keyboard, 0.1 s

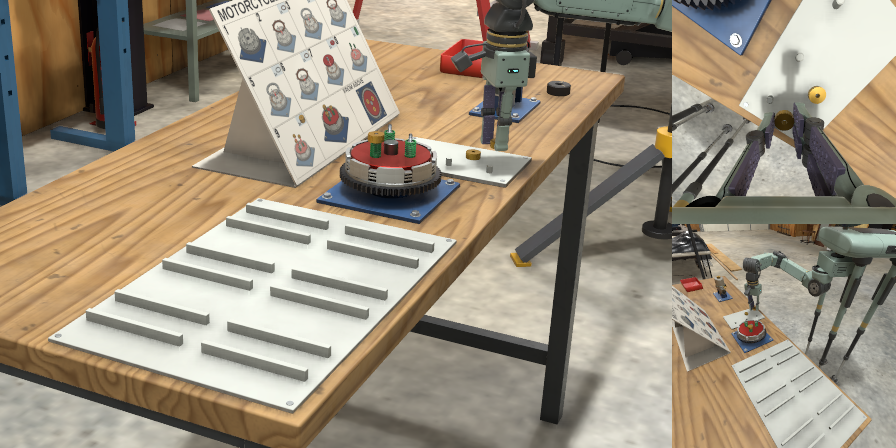R 274 572 1681, 0 100 0, -17 0 99, 23. Base. Camera 626, 1 40 92, 100 -2 0

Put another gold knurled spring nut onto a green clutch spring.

> a7 r16 s3 q7 x23
